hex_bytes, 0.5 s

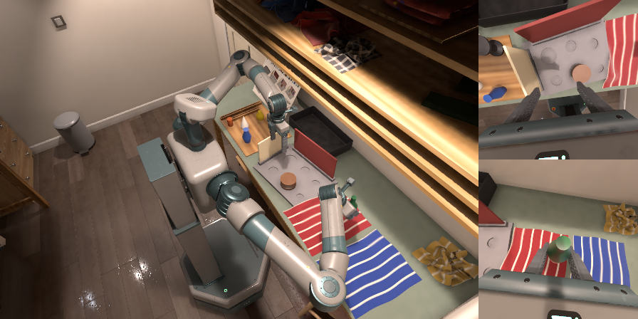R 357 1147 678, 50 83 25, 44 0 -90, 47. L 76 1089 1040, 1 100 0, 44 0 -90, 96. Base. Camera 1318, -8 75 66, 99 11 0

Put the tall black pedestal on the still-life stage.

800800800800800800AE78732FF7E180080080040D800800800
